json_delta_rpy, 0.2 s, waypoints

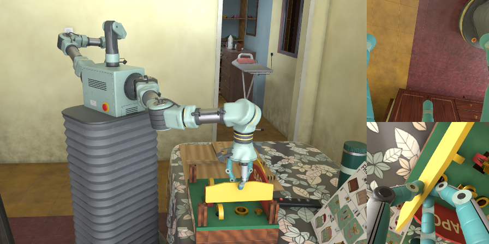R -61 -786 225, 0 1 -100, 68 74 0, 2, tips 0 -14 146, 5 4 146, -5 4 146. L 361 502 338, 0 0 -100, 0 -100 0, 142, tips 0 82 147, 71 -41 147, -71 -41 147. Base. Camera -886 -1298 737, 70 65 -30, 68 -73 1

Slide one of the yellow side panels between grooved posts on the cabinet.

{"right": {"position": {"x": 0.2, "y": -0.1, "z": -6.1}, "rotation": {"roll": 2.1, "pitch": -1.3, "yaw": -0.5}, "grip": 0.11, "thumb": {"thumb_x": 0.0, "thumb_y": 19.8, "thumb_z": -11.4}, "index": {"index_x": -23.1, "index_y": -14.5, "index_z": -19.1}, "middle": {"middle_x": 21.9, "middle_y": -13.4, "middle_z": -17.9}}, "left": {"position": {"x": 0.1, "y": -0.1, "z": 0.1}}}
